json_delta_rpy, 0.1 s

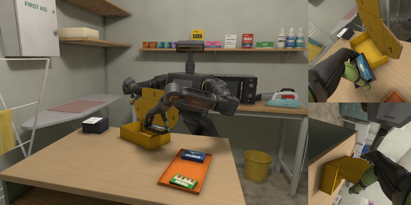R 381 -84 163, 64 60 -48, -69 72 -2, 96, tips 15 -17 120, 21 107 124, 4 112 123, -12 112 119, -28 109 99. L 515 195 114, -15 -3 -99, -9 100 -2, 96, tips 16 14 122, 21 -107 124, 4 -106 125, -13 -106 121, -28 -100 104. Base. Camera 1188 861 445, -68 -70 -21, -72 69 1

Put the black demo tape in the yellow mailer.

{"right": {"position": {"x": -0.2, "y": -0.2, "z": -0.4}}, "left": {"position": {"x": -3.5, "y": -16.6, "z": -0.8}, "rotation": {"roll": 0.2, "pitch": 0.0, "yaw": -1.5}, "grip": 0.95}}
